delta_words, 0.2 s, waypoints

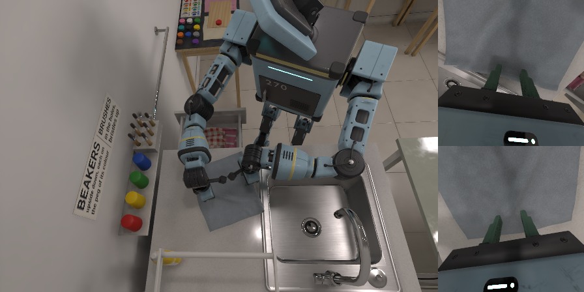R -152 1019 294, 11 99 3, 33 -1 -94, 40. L 1 1018 347, -14 99 -5, -34 0 94, 40. Base. Camera 1975, -10 89 45, 99 11 0

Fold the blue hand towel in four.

R left 3 down 5 near 1 tipaway 0 L left 1 down 6 tipaway 0 B500500500
